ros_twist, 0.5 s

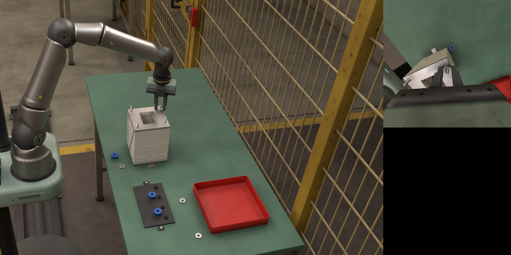R 536 60 200, 0 0 -100, 94 -34 0, 20. Base. Camera 101 -1395 1281, 29 74 -61, 95 -30 10

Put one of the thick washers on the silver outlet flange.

twist: {linear: {x: 0.000, y: 0.000, z: -0.009}, angular: {x: 0.01, y: 0.01, z: 0.00}}
gripper: {position: 0.034}
cmd_vel: {linear: {x: 0.000, y: 0.000}, angular: {z: 0.000}}
